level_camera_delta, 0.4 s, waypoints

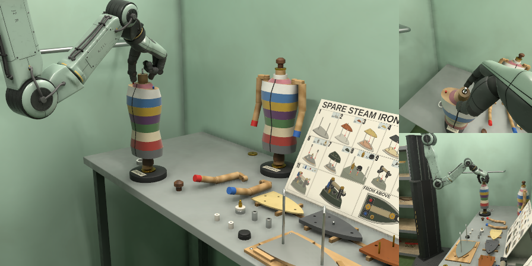R -185 261 1604, -25 91 33, 79 -1 61, 26, tips 20 25 149, 20 88 150, 8 52 89, -14 48 79. Base. Camera 598, -1 27 96, 100 2 0

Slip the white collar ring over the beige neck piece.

R486453527494498495511t500493500i500507500m500500500r500500500 B500500500
